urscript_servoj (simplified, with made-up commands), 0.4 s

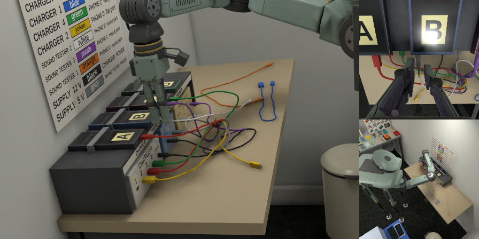R joints -14 106 -81 99 107 -96 71, 431 453 940, 0 0 -100, 70 -71 0, 17. Torso joints 619. Base. Camera -564 892 1360, 83 -40 -38, -49 -86 -17
servoj([-0.2398, 1.8439, -1.4184, 1.7344, 1.8691, -1.6736, 1.2343])
rq_move(218)
set_torso([0.619])
set_base([0.000, 0.000, 0.0000])

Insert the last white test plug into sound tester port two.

servoj([-0.0868, 1.8727, -1.3508, 1.8659, 1.9255, -1.6851, 1.4661])
rq_move(165)
set_base([0.000, 0.000, -0.0001])
